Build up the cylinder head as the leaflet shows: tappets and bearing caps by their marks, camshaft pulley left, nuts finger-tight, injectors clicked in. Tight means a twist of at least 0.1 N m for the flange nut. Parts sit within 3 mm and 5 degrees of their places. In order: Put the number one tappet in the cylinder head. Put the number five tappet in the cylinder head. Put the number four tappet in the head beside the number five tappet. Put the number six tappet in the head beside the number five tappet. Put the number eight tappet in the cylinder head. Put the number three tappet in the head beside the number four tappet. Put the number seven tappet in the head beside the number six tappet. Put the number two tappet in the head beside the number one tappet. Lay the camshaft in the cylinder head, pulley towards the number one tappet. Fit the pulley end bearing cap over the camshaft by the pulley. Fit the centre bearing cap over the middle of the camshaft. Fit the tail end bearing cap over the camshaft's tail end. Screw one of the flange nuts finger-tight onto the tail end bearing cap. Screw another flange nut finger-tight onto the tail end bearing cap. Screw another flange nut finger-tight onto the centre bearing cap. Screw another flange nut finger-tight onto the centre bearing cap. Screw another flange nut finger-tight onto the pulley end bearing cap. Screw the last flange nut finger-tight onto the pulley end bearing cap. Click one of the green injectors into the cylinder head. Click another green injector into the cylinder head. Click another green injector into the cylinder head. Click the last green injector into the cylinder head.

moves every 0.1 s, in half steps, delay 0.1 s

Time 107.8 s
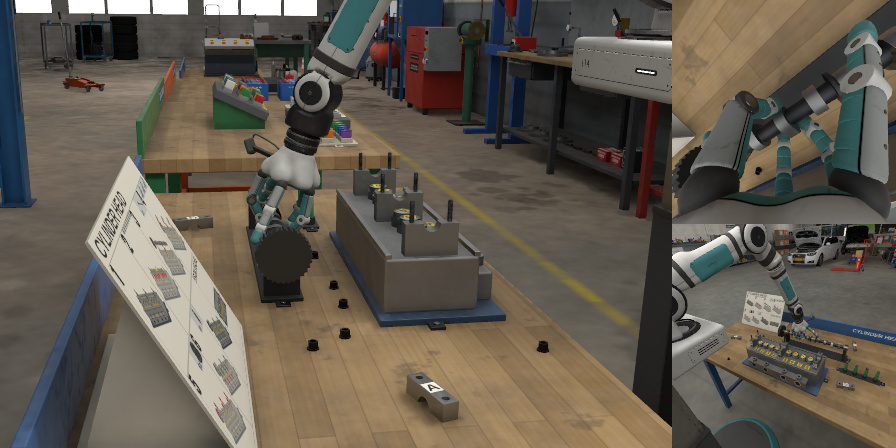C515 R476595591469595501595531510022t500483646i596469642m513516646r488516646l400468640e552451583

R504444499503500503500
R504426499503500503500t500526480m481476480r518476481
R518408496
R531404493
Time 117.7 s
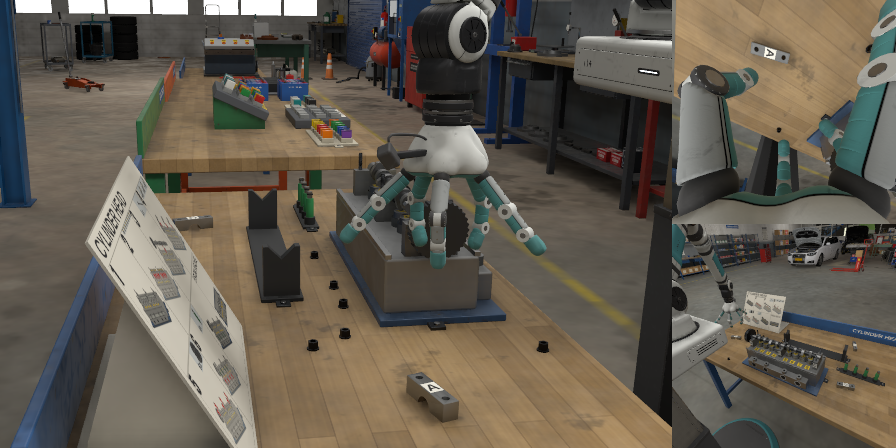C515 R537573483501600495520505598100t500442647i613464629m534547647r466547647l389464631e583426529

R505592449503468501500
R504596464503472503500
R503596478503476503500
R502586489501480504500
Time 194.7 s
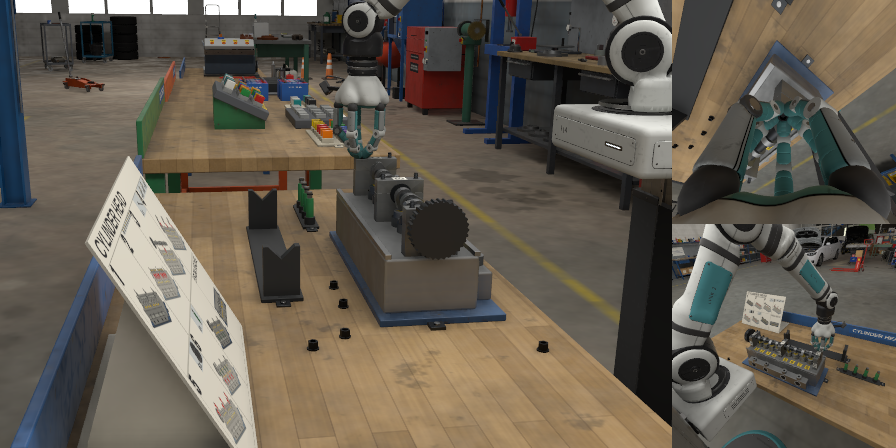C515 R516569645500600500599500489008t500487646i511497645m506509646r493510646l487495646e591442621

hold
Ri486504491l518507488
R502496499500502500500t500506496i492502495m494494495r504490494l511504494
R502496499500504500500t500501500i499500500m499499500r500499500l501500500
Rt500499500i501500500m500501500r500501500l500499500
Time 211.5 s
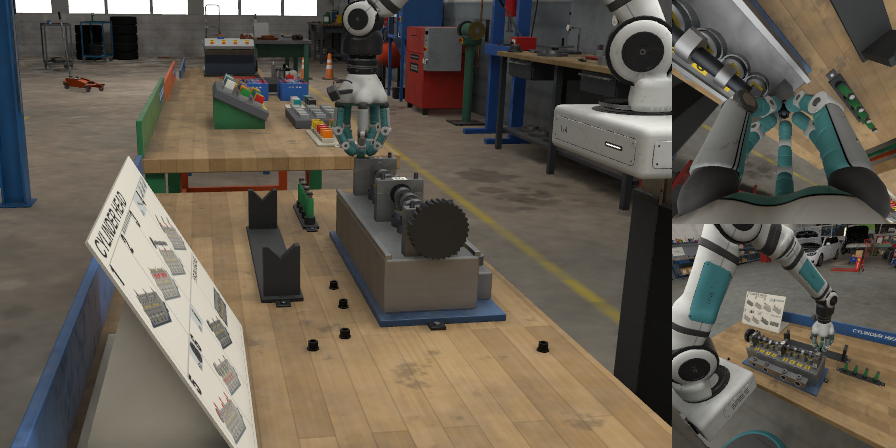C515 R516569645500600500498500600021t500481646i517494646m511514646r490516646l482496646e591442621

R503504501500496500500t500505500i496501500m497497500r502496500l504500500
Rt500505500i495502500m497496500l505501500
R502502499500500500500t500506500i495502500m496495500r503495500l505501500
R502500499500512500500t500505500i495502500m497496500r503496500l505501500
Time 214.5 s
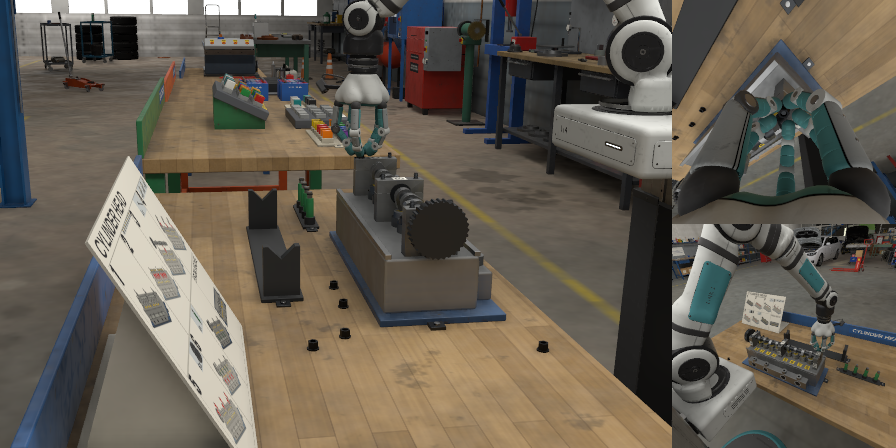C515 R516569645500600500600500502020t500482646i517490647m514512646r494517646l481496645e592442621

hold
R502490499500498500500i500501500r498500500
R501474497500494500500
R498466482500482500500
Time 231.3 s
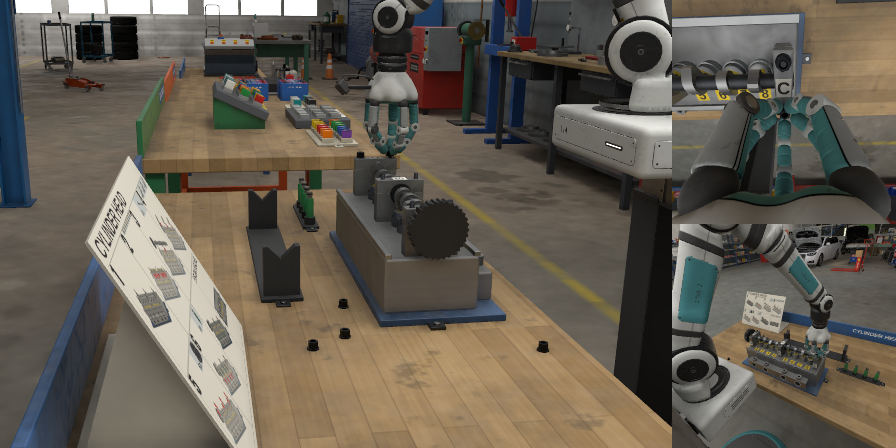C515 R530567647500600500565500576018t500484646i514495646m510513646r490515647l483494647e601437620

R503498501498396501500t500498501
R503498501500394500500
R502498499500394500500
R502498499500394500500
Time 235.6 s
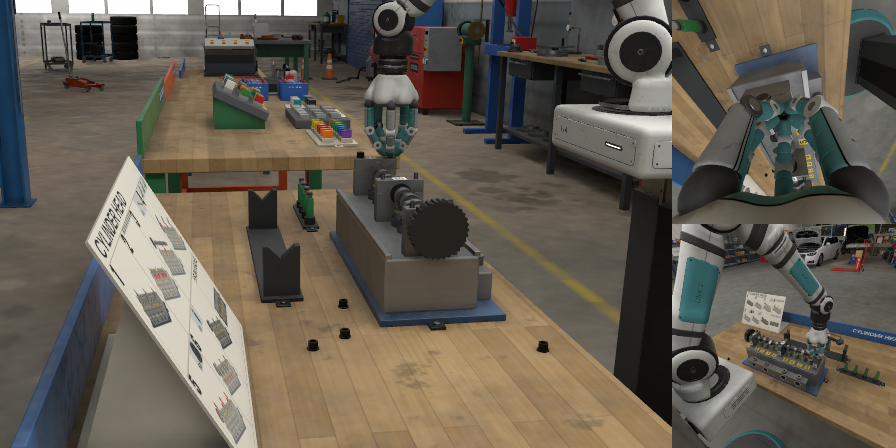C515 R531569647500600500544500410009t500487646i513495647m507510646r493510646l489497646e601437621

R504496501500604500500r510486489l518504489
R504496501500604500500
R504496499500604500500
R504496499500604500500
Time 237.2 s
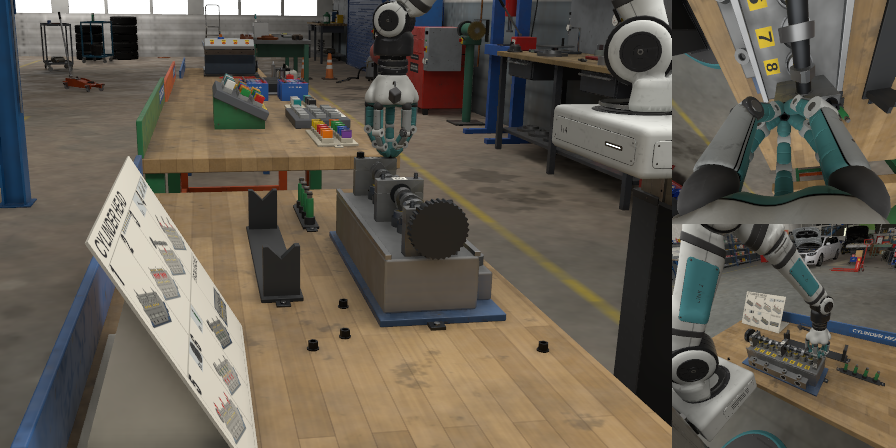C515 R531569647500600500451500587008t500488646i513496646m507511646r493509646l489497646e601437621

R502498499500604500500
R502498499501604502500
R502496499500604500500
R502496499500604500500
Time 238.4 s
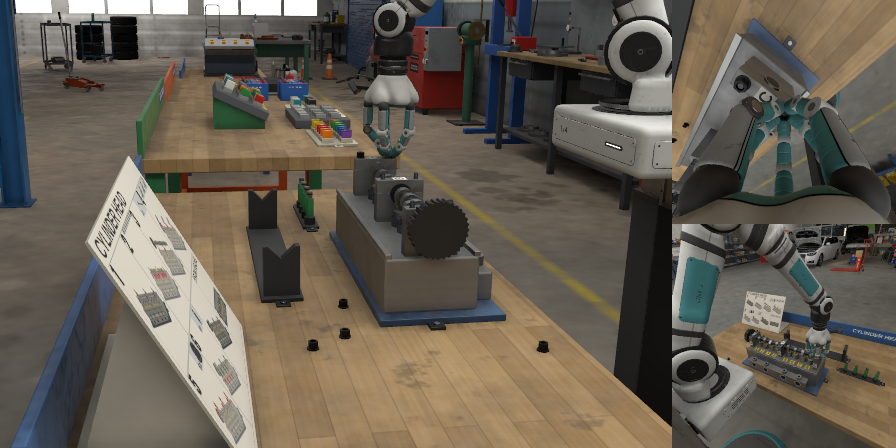C515 R531569647500600500599500490008t500488646i513496647m507510646r493509646l489496646e601437621

R503496501500502500500t500511494i484506489m493486491r509489491l515501491
Rt500509495i486506491m495488493r508491493l512500493
Rt500506496i490504494m496492495r505494495l509500495
R503498501500504500500t500502499i497501499m499497499r502498499l503500499
Rt500500499i500499500m500501500r499500500l500501500
R502496499500498500500t500499500l500500499
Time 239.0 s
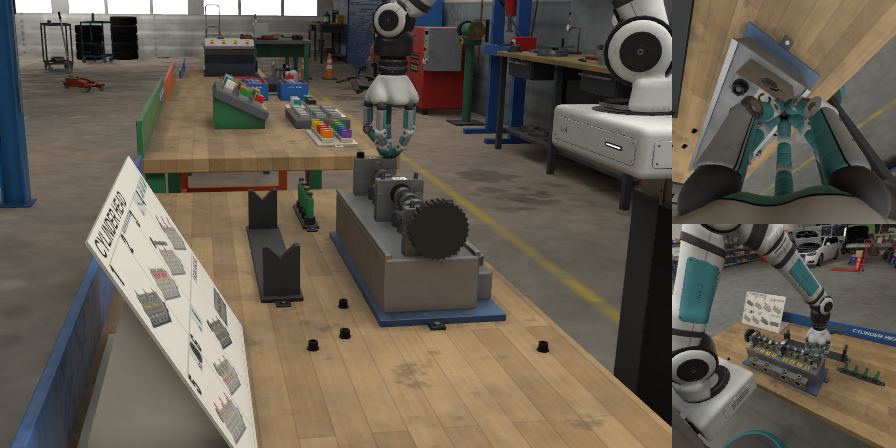C515 R531569647500600500598500481010t500487647i513496647m508511646r493510646l489496646e601437621

R502496499500484500500i501500499m500501499r500500499l500500499
R503494501500454500500m501500499r500501499l500499499
R503494501500426500500t500497499i503500499m502502499r498503499l497499499
R503494501500408500500t500496500i504499500m503503500r498504500l496499500
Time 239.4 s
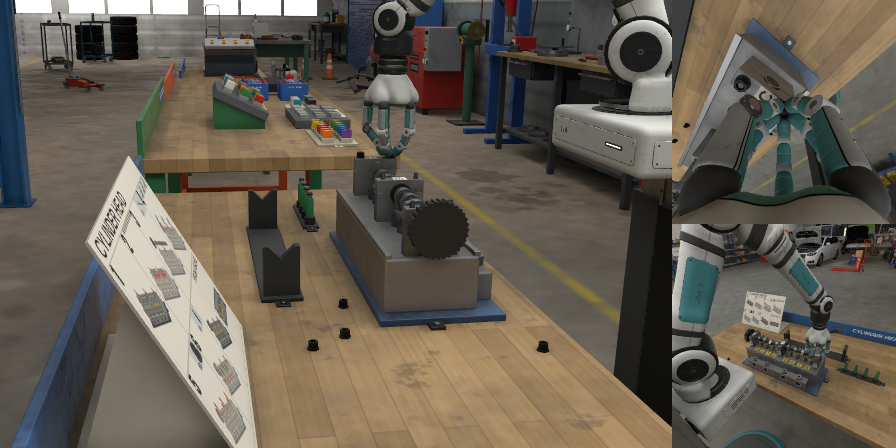C515 R531568647500600500600500496013t500486647i515495647m508512646r492511646l487496646e601437620

R502496499500400500500i503499500r498503500l496499500
R502498499500396500500m501501500
R503498501500394500500
R503498501500394500500
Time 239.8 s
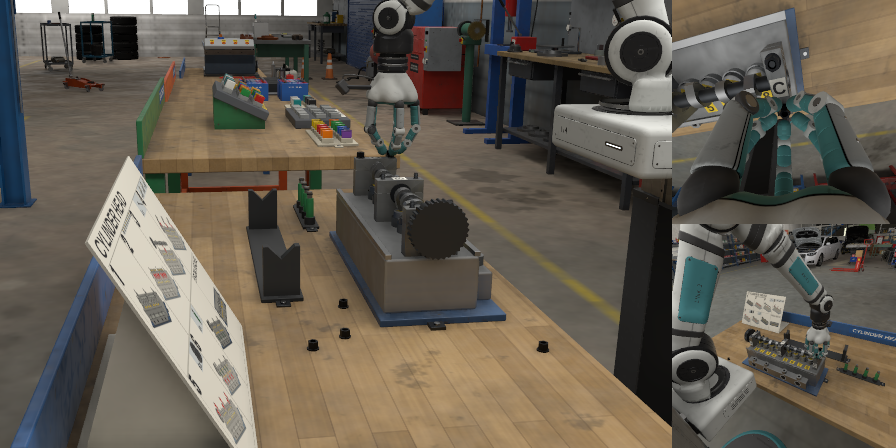C515 R531568647500600500578500563020t500482647i518494646m511515646r490514646l484495646e601437620

R503498501498396501500m500500501r500500501
R502500499498396501500
R502500499500394500500
R502498499500394500500
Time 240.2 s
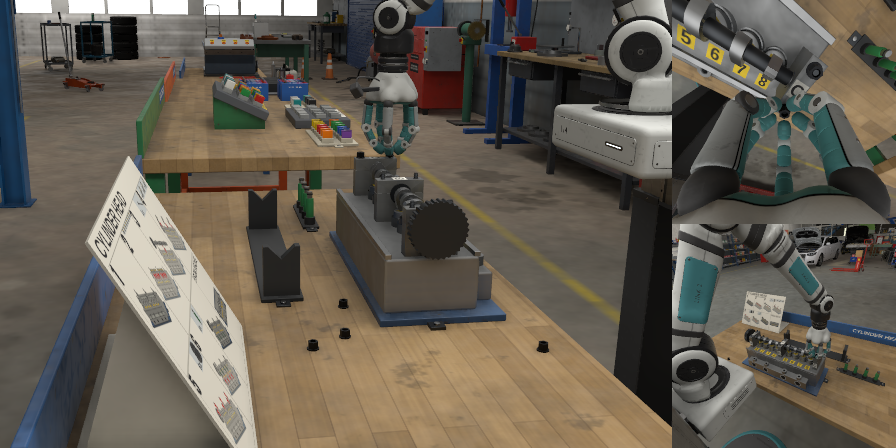C515 R531568647500600500511500599021t500482647i518494646m511515647r490515647l483494646e601437620

R503498501500394500500
R503498501501396502500
R503498501500396500500
R503498501500394500500
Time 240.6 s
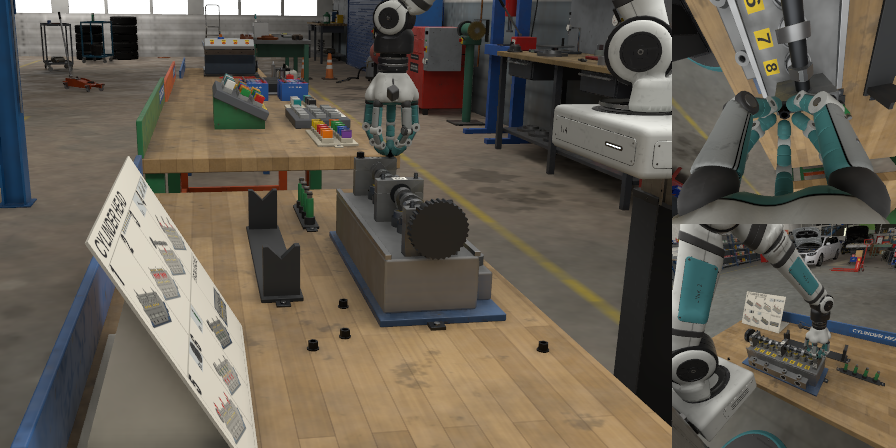C515 R531568647500600500438500578021t500482647i518494646m511515647r490515647l483494646e601437620

R500500500500394500500
R502498499500396500500
R502498499500396500500
R503498501501394502500
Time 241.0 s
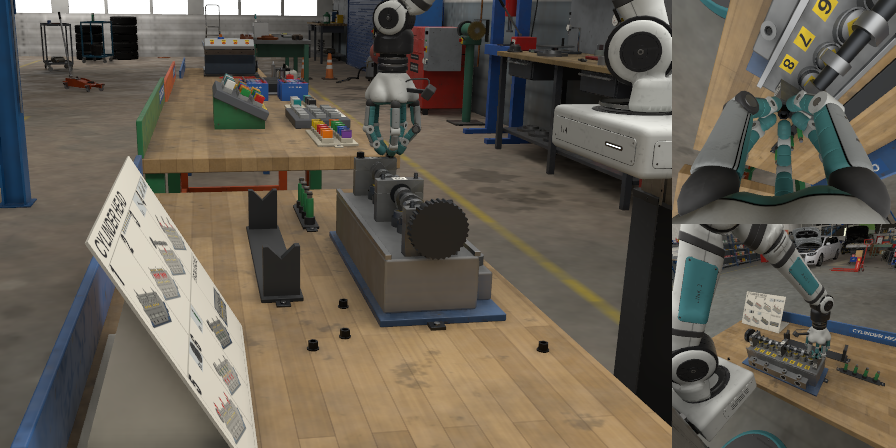C515 R531568647500600500401500512020t500482647i518494646m511515647r490515647l483494646e601437620

R503498501501394502500
R503498501500394500500
R502500499502394499500
R502500499502396499500
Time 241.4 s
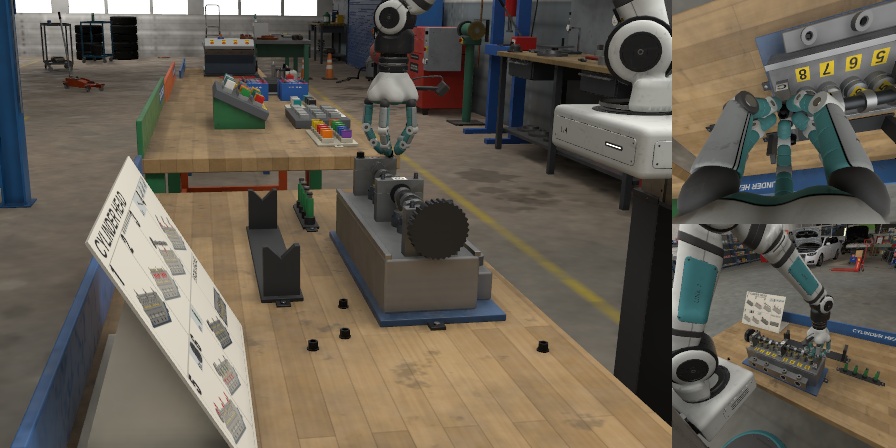C515 R531568647499600500416499447020t500482647i518494646m511515647r490515647l483494646e601437620

R502498499500396500500
R503498501500394500500
R503498501500394500500
R502498499500396500500
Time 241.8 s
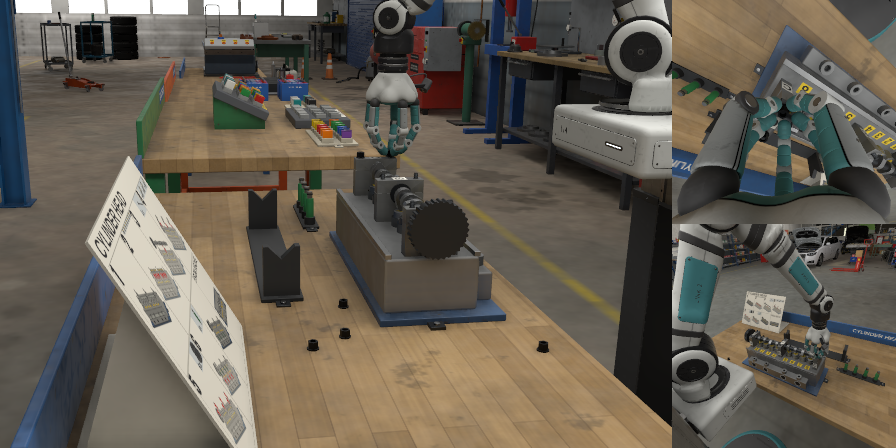C515 R531568647500600500487500401020t500482647i518494646m511515647r490515647l483494646e601437620

R502498499500396500500
R503498501500394500500
R503498501500394500500
R503498501501418502500
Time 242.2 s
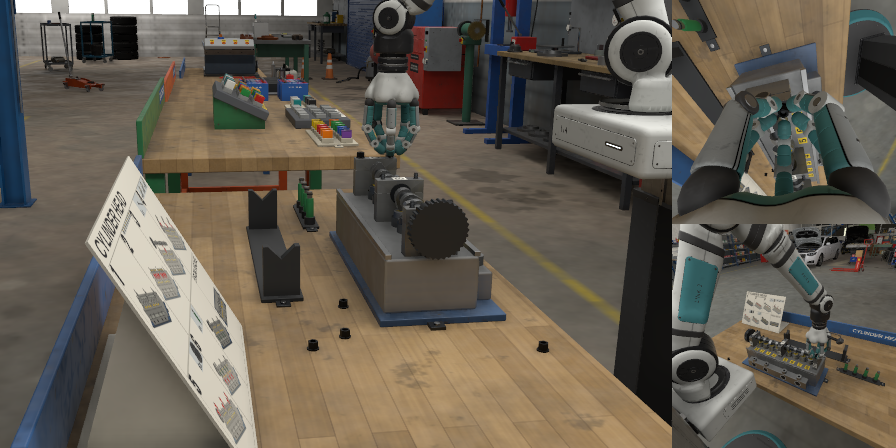C515 R531568647500600500553500415020t500482647i518494646m511515647r490515647l483494646e601437620

R502500499501460502500
hold
hold
R501498502
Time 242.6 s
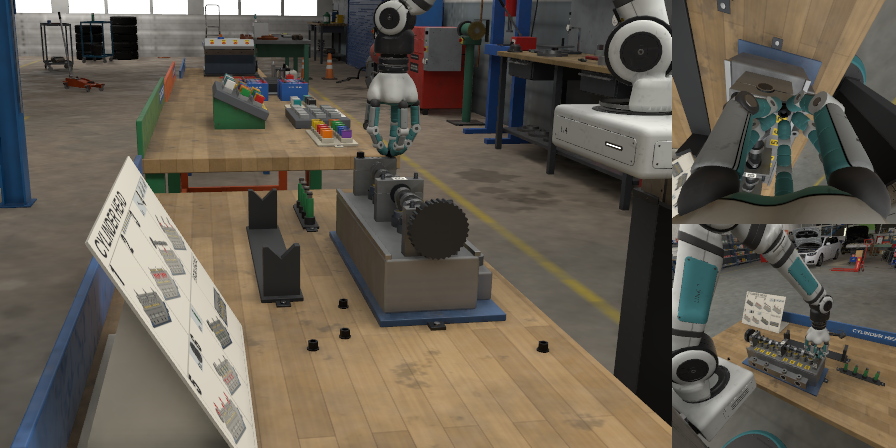C515 R531568647500600500586501449020t500482647i518494646m511515647r490515647l483494646e601437620

R503500501500500500500t500504500i497501501m498497500r502497500l502501501
R503502501500496500500t500505500i496501501m497495500r503495500l504501501
R503504501t500506500i495502500m497495500
R502502499500502500500t500501499i494502499m496495499r503495499l506502499
R502500499498514501500t500500499i494502499m496495499r504495499l506502499
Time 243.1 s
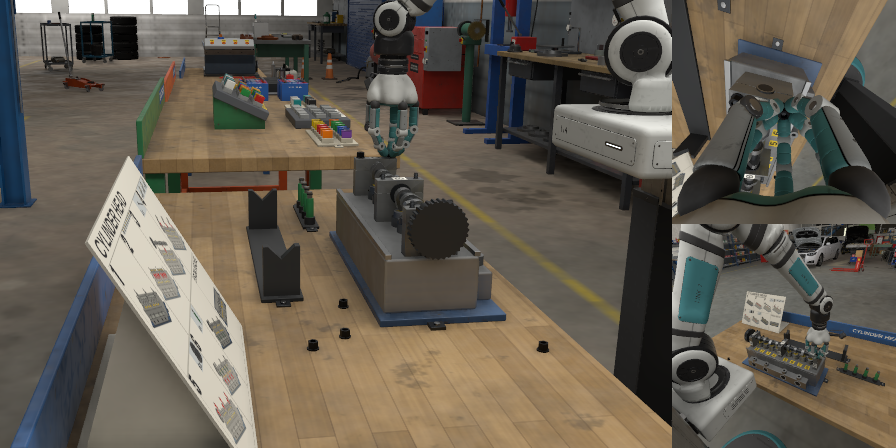C515 R531569647500600500586501450012t500486647i514495647m508511647r492511647l486495647e601437620

R502500499498532501500t500503499i498501499m498498499r501498499l502501499
R503500501500556500500t500508497i492503495m495493495r505493495l508503495
R503500501500584500500t500513494i486505490m490488490r508488490l514504490
R502500499500602500500t500515491i482506487m488484487r511484487l519505487
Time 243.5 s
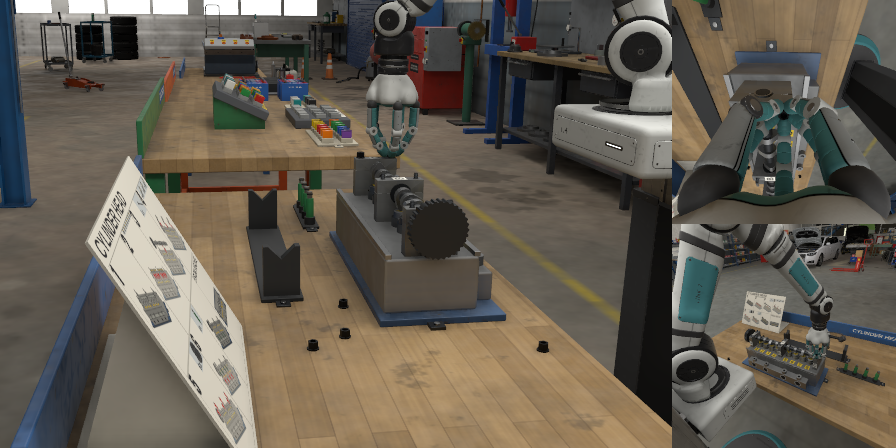C515 R531569647500600500566500425009t500486647i512496647m508509647r493510647l487496647e601437621

R502498499500608500500t500514492i483506489m488486488r510484488
R502498499500608500500
R502498499498608501500i484506490l519503489
R503498501498608501500r509484489
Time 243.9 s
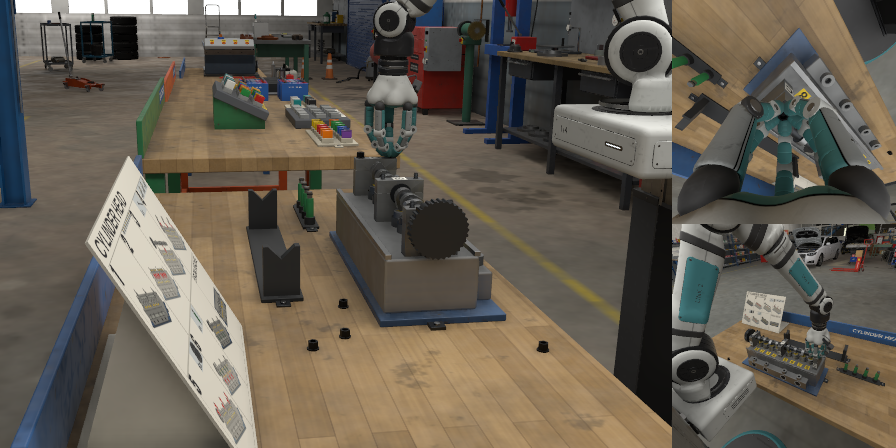C515 R531569647500600500503500400008t500487647i511496646m507508646r494510646l487497646e601437620

R503498501500608500500
R503498501499608498500
R503498501498608501500
R503498501500610500500
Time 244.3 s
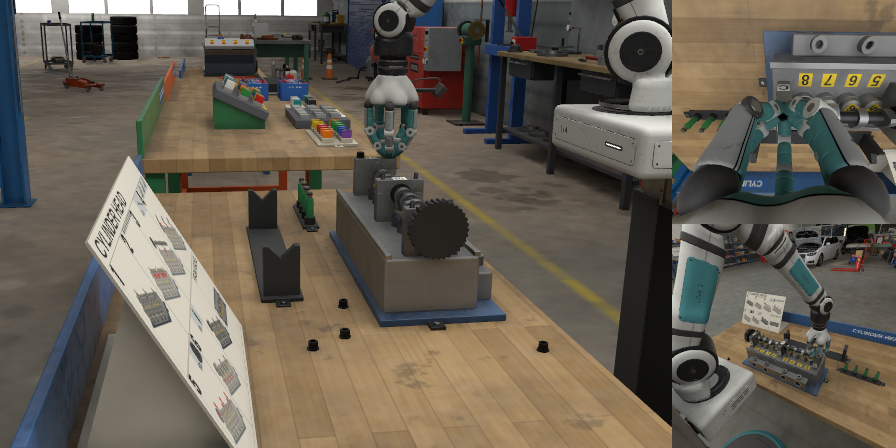C515 R531569647500600500431500428008t500487647i511496646m507509646r494510646l487496647e601437621

R504498501500610500500
R504498501500608500500r509483488l520503488
R504498501498608501500
R504498499498608501500
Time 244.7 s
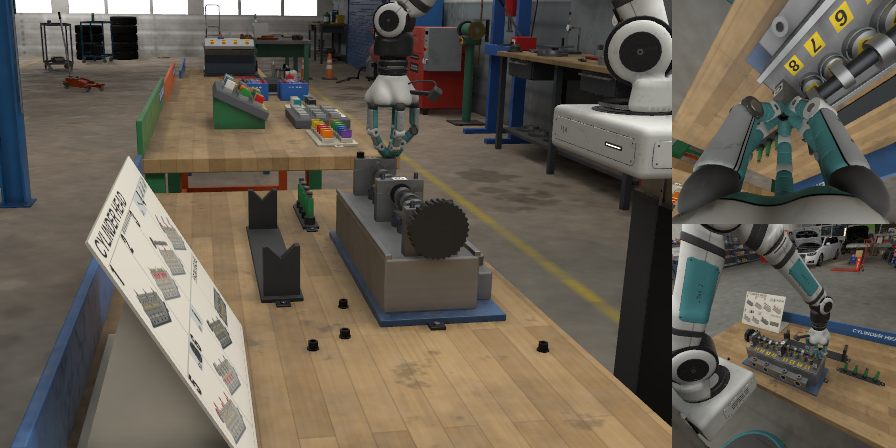C515 R530569647500600500400500501008t500488646i511497646m507509646r494510646l487496647e601437620

R504498499498608501500
R504498499499608498500
R504498499499608498500
R504498499500608500500m488486488r508482488
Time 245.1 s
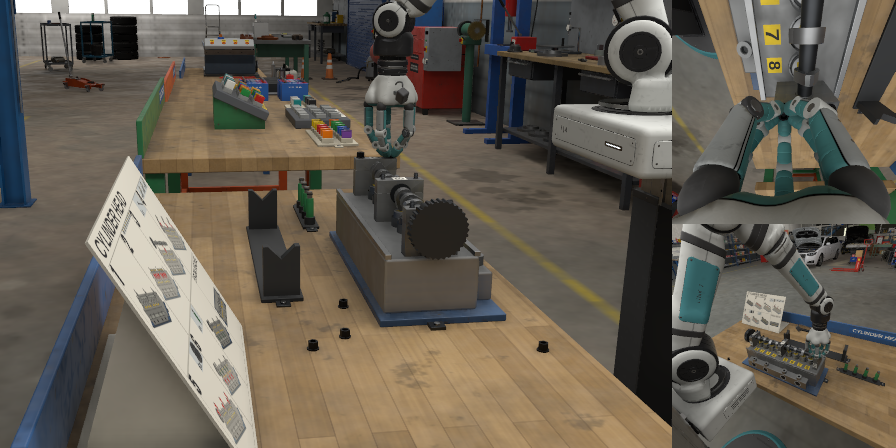C515 R530569647500600500438500579008t500488647i511497646m507509646r494510646l488496647e601437621

R504498499500610500500
R504498499500610500500
R504498499500608500500
R504498499501608502500
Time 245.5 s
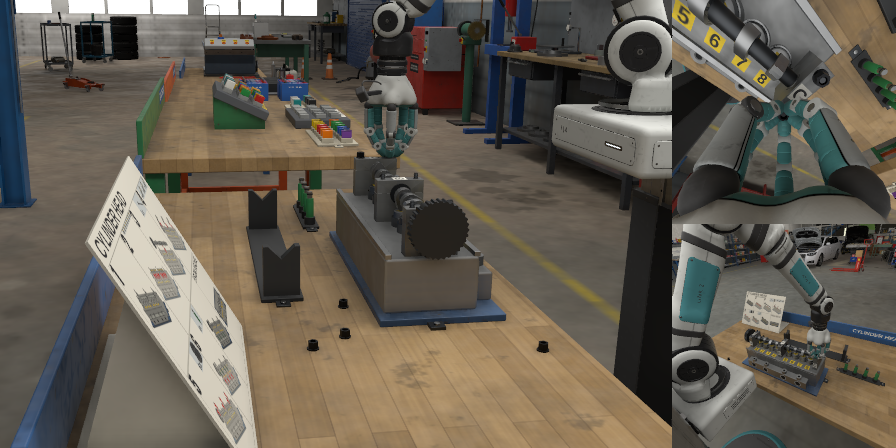C515 R530569647500600500505500600008t500487647i511497646m507509646r493510646l488496647e600437621

R504498499499608503500
R504498499498608501500
R503498497500608500500
R503498497500608500500m488487489r508482488
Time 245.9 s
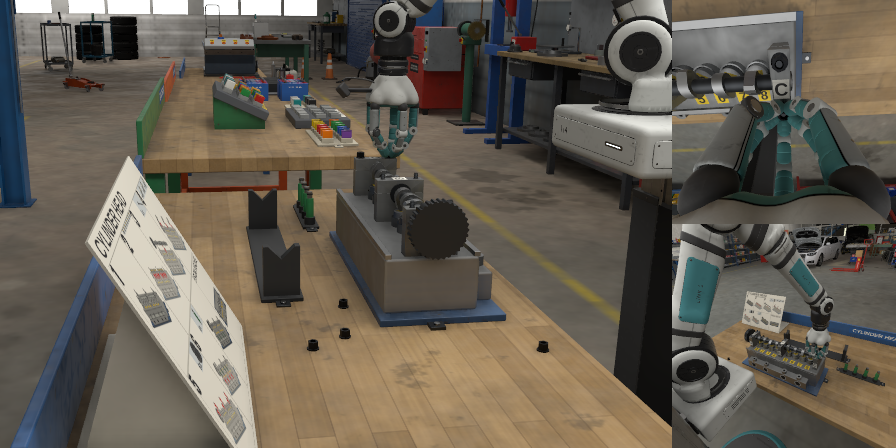C515 R531569647500600500581500558008t500487647i511497646m507509646r493510646l488496647e601437621

R501498497500608500500
R501498497500604500500
R501498497500568500500
R502498499500528500500
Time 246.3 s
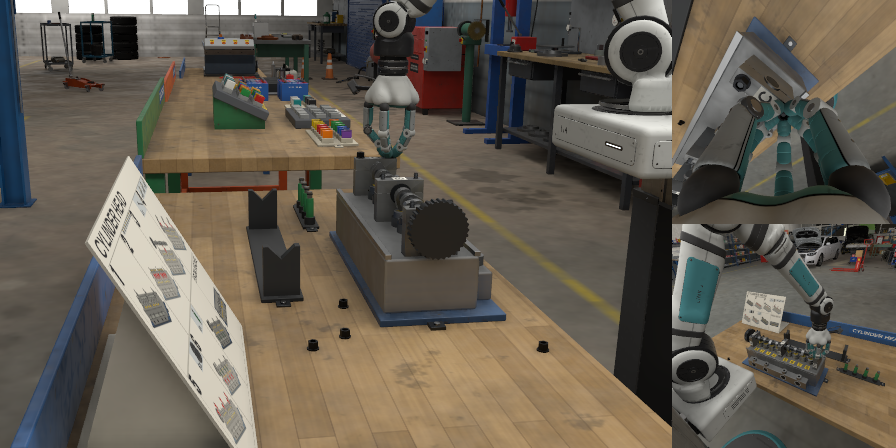C515 R531569647500600500600500494008t500487647i511497646m507509646r493509646l488496647e601437621

hold
Ri485504490
Rt500511494i488503493m490490492r507486491l516503491
R501498497500502500500t500504498i495501497m496496497r502494497l506501497
R501498497500504500500t500499500i501500500m501500500r499500500l499500500
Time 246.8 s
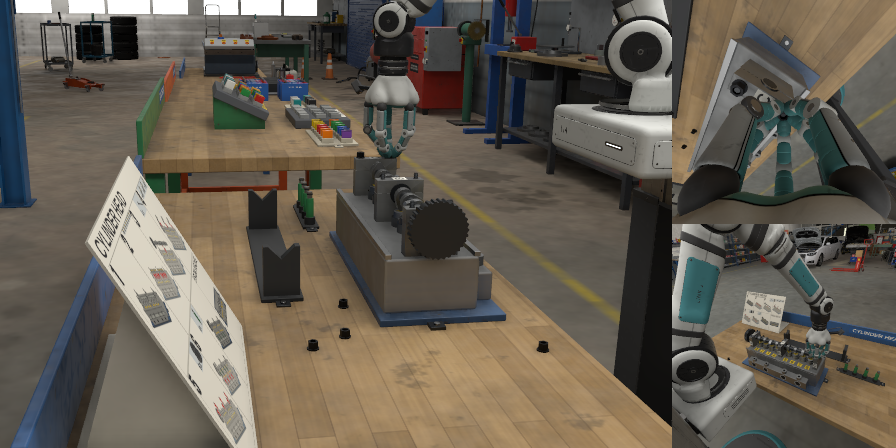C515 R531569647500600500598500481008t500487647i511496646m506509646r493510646l487496647e600437621

R502498499500498500500r499500500
R502496499500488500500m500501500r499501500
R502496499500460500500t500500499i500500499m500501499l499499499
R502494499500432500500t500498499i502500499m501502499r498502499l498499499
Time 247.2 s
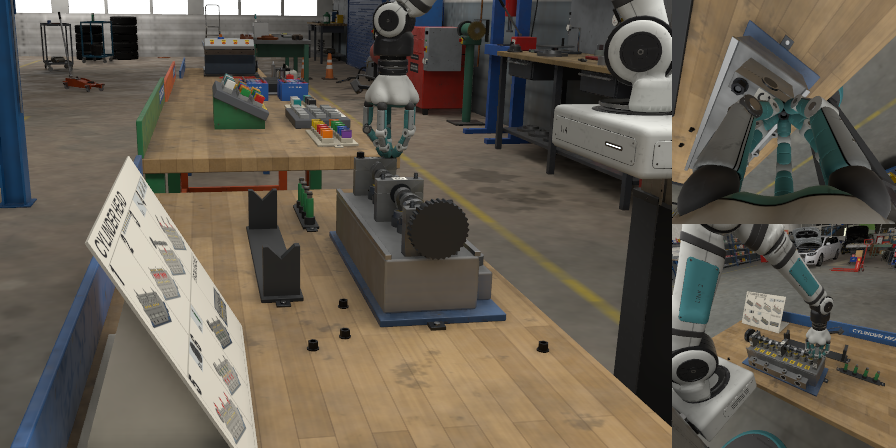C515 R531569647500600500599500487012t500485647i514496647m508511647r492511647l486496647e601437621

R502494499500410500500t500496499i503499499m502503499r498503499l496498500
R502494499500400500500i503498500r498503500l497499501
R503496501500396500500t500498500i503498499
R503498501498394501500i501499500
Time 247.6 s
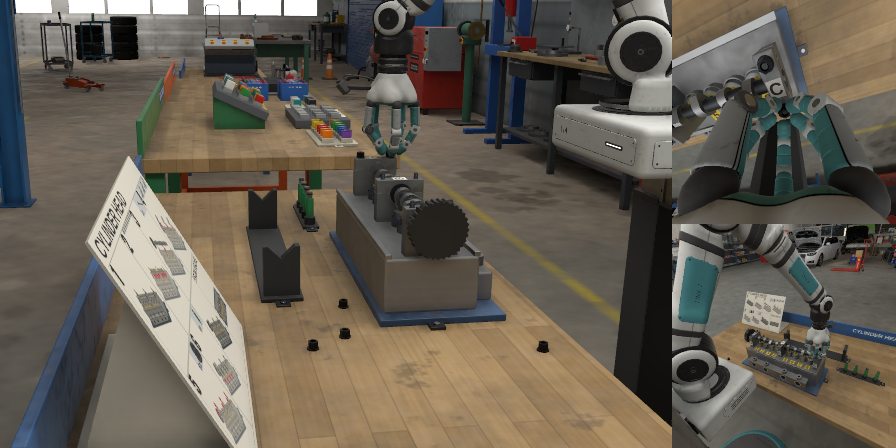C515 R531568647500600500590500543018t500482646i516495646m510513646r490513646l483494647e601437620

R503500501498394501500r499501500
R503500501500396500500i500500501m501501500
R502498499501396502500
R502498499500394500500
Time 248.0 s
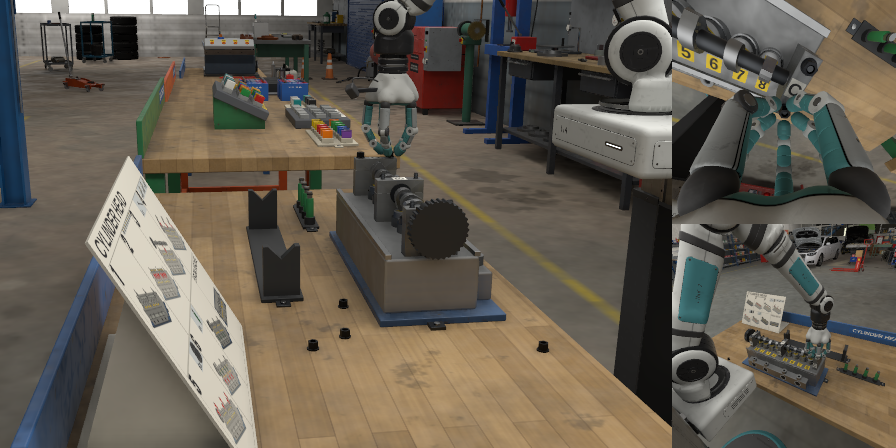C515 R531568647500600500524500597020t500481646i518494646m510514646r489514646l482494647e601437620

R503498501500394500500
R501500502500394500500
R501498502500396500500
R502498499500396500500
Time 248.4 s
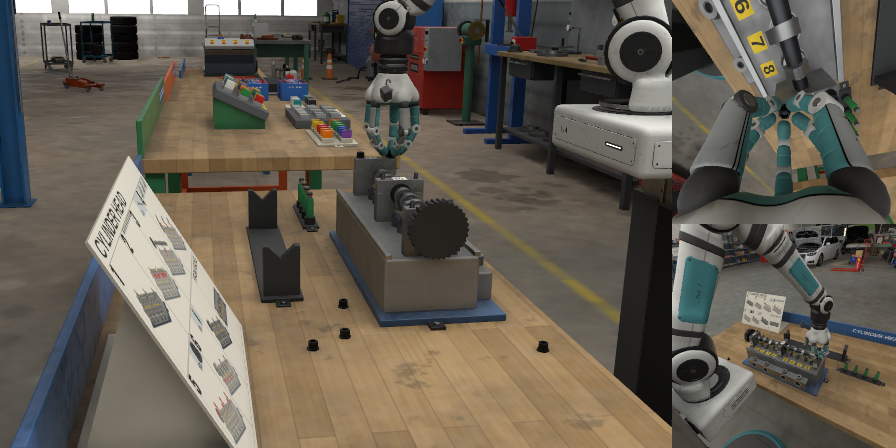C515 R531568647500600500449500586021t500481646i518494647m511515646r489515646l482494647e601437620

R502498499500394500500
R502498499500394500500
R503498501500394500500
R503500501501394502500
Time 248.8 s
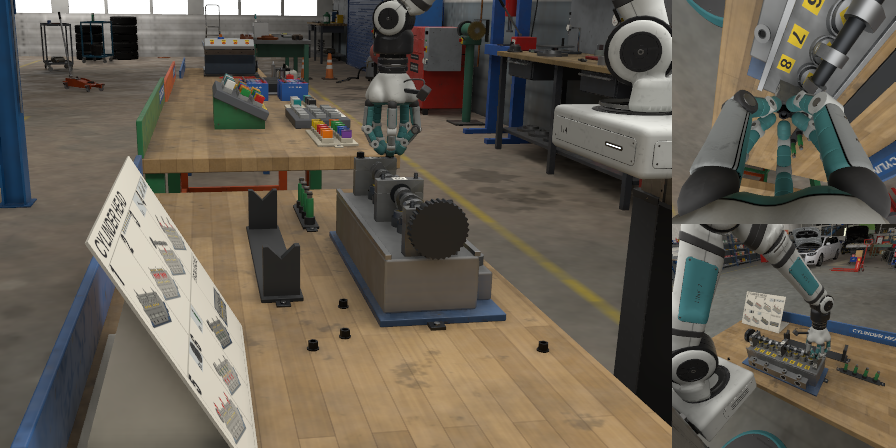C515 R531568647500600500403500525021t500481646i518494647m511515646r489515646l482494647e601437620

R503500501501396502500
R502498499500396500500
R502498499500394500500
R502498499500394500500
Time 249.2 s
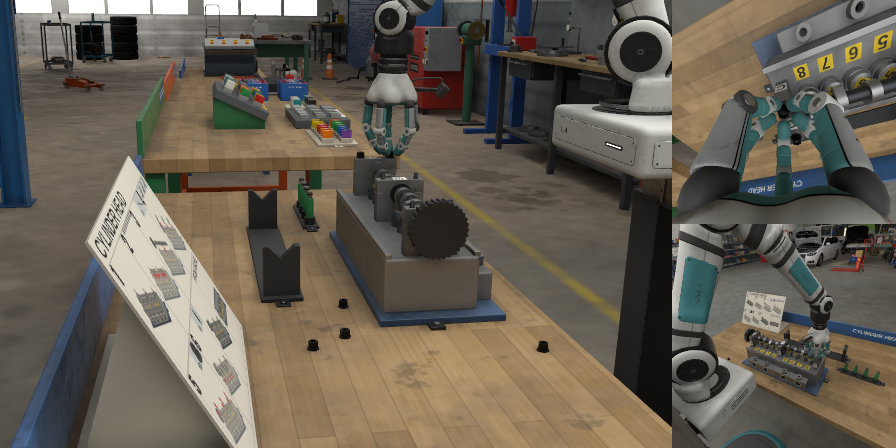C515 R531568647500600500414500449021t500481646i518494647m511515646r489515646l482494647e601437620

R503498501502394499500
R503498501502394499500
R502498499500396500500
R502498499500396500500
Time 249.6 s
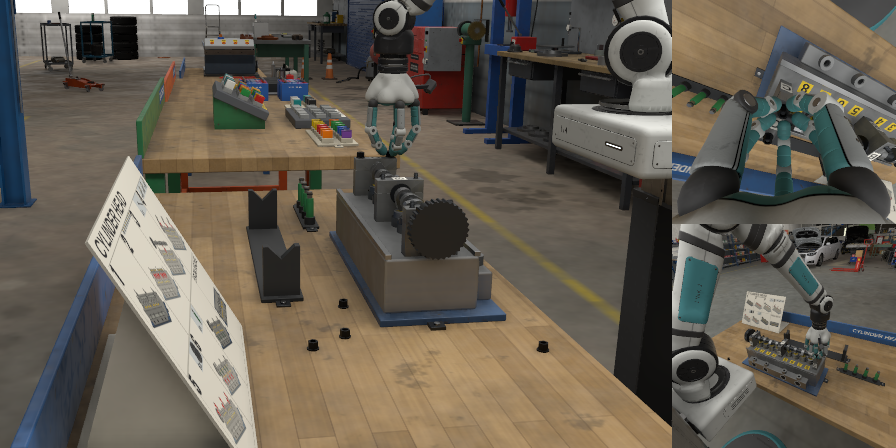C515 R531568647500600500475500403021t500481646i518494647m511515646r489515646l482494647e601437620

R503500501500394500500
R503500501500394500500
R501498502500396500500
R500498500501396502500
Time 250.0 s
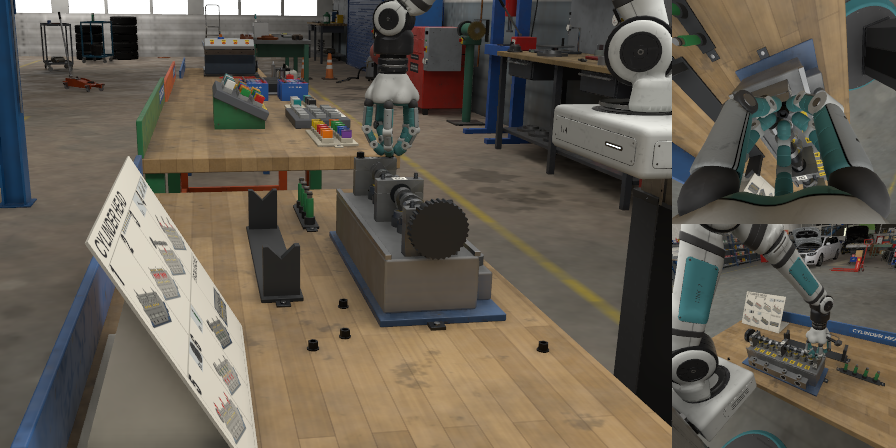C515 R531568647500600500550500413021t500481646i518494647m511515646r489515646l482494647e601437620

R502498499500410500500
R504498501500450500500
R503498501
hold
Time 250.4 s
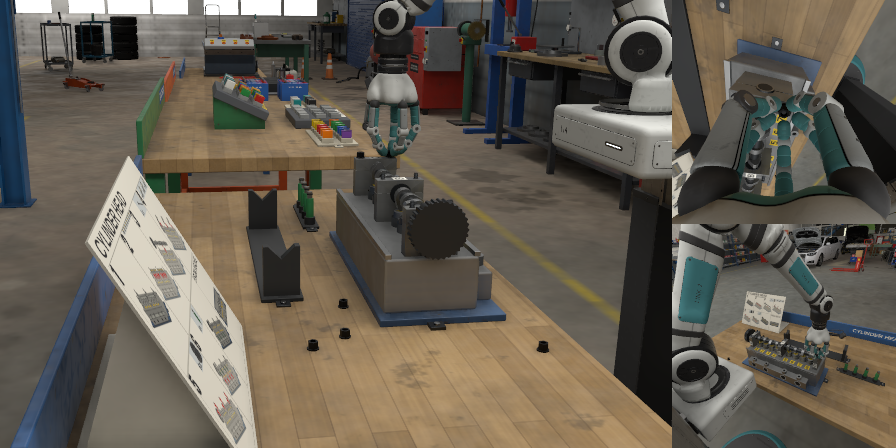C515 R531568647500600500586500449021t500481646i518494647m511515646r489515646l482494647e601437620

hold
R502502499500498500500t500502500i497501500m499499500r501498500l504501499
R502506499500496500500t500505500i495502500m498497500r503496500l506502499
Rm498497501
R503500501500506500500t500505500i495502500m497497501r503496500l505502500
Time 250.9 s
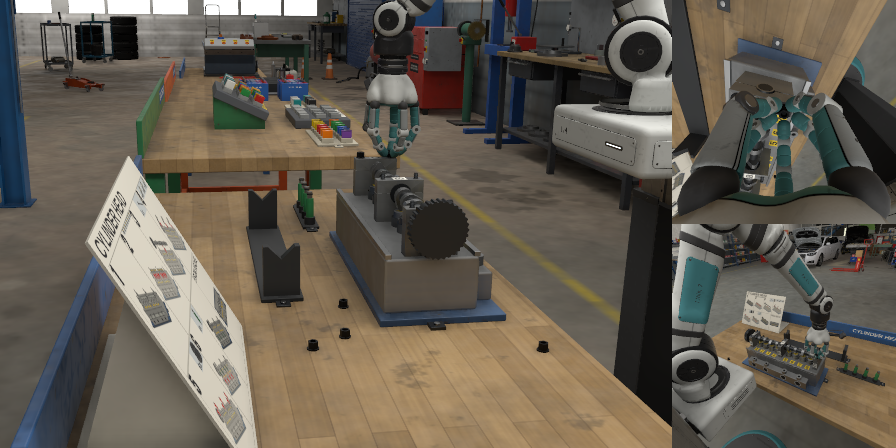C515 R531569647500600500587500450018t500483646i516495647m510514646r490513647l485495647e601437620

R503498501498524501500t500505500i499500500m497496500r503496500l504502500
R503500501498542501500t500499500m496495500r502498500l500500499
R503500501500568500500t500503498i494502497m497496497r502497497l504501497
R502500499500592500500t500508495i487505493m493491493r506491493l511503493
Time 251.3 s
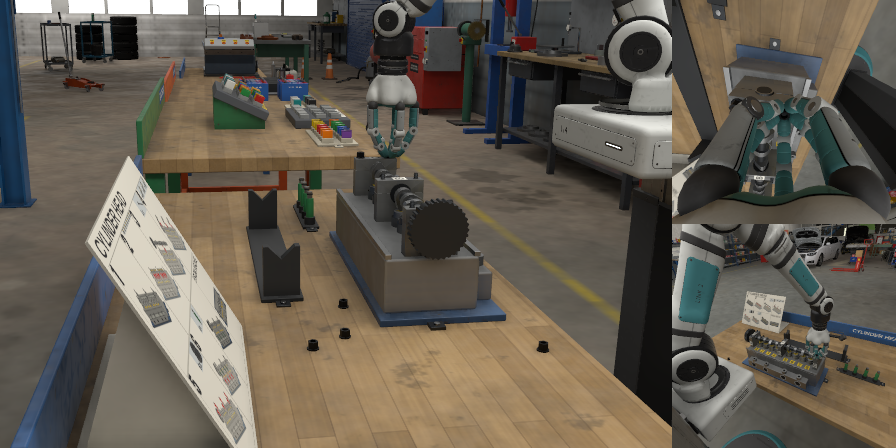C515 R531569647500600500580500441012t500487647i514495648m509511648r492511647l488496648e601437621

R502498499500602500500t500513493i482507489m490487489r510486490l518505490
R503498501500604500500t500514492i481507488m489486489r510485489l519505489
R502498499500604500500r510486490l518504489
R504498499500604500500i481506488
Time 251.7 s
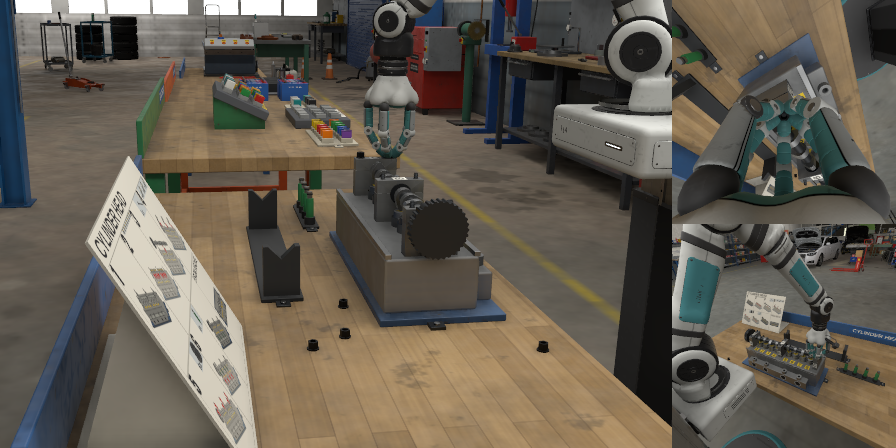C515 R531569647500600500526500404009t500487646i513496647m507510646r493509646l489497646e600437621

R504498501500604500500m490486489
R504498499500604500500l518503489
R504498499500604500500
R504498499498604501500
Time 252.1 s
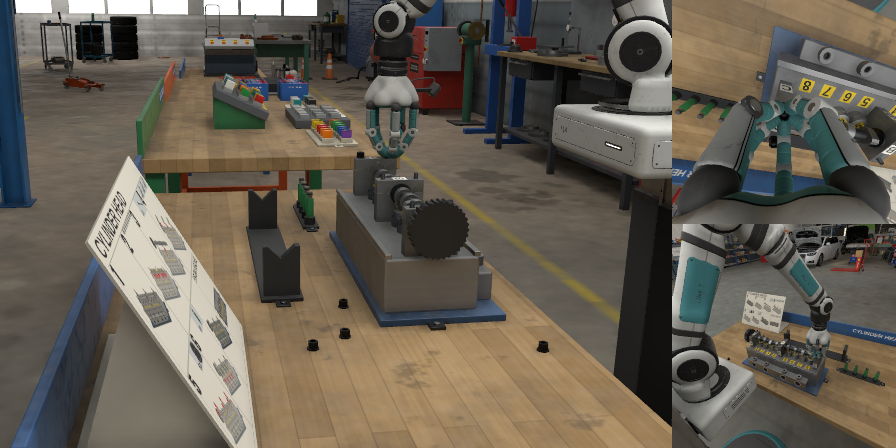C515 R530569647500600500443500418008t500487646i513496647m507510646r493509646l489497646e600437621

R504498499498604501500
R504498499500604500500
R504498499499602498500
R504498499498602501500
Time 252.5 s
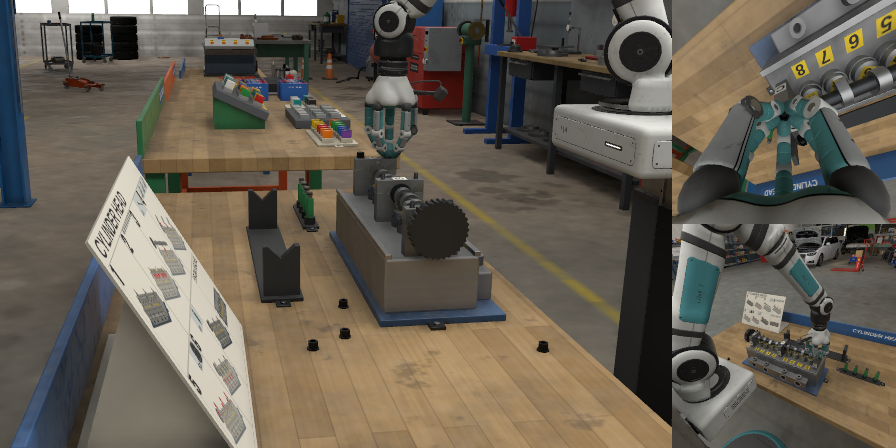C515 R530569647500600500402500480008t500487646i512496647m507510646r493509646l489497646e600437621

R504498499498604501500
R504498499500604500500
R504498499500604500500m491485489l518502489
R503498497500604500500
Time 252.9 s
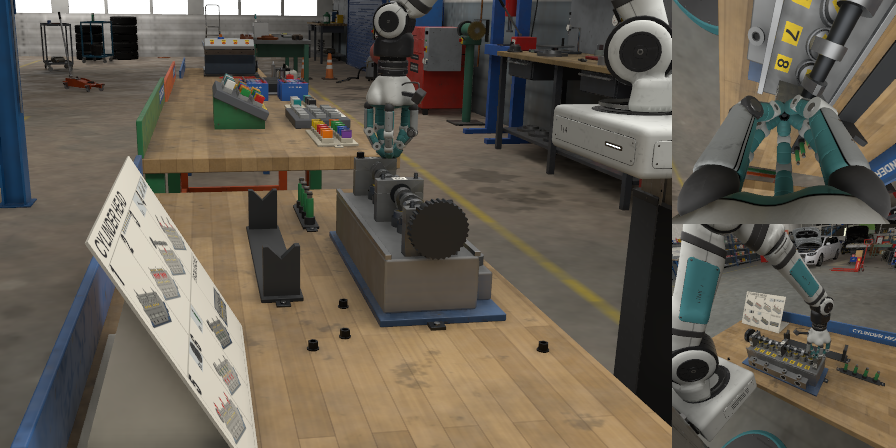C515 R531570647500600500411500545008t500488646i513496647m507510646r493509646l489497646e600437621

R502498499498604501500
R502498499498604501500
R502498499500604500500
R501498497500604500500
